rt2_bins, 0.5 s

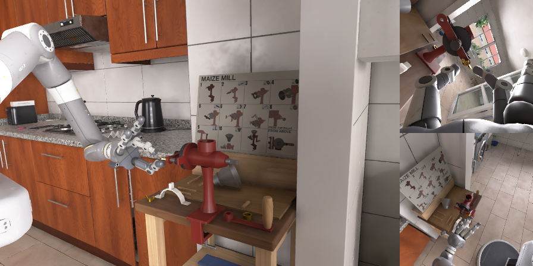R 539 34 170, 14 -99 0, -51 -8 86, 29, tips 0 -27 176, 30 123 158, 0 25 178, -30 123 158. Base. Camera 10 -628 389, 73 66 -18, 66 -75 -4

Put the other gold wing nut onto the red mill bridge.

0 128 130 128 128 131 128 198 128 125 128 128 128 128 128 131 128 128 129 127 128 128 128
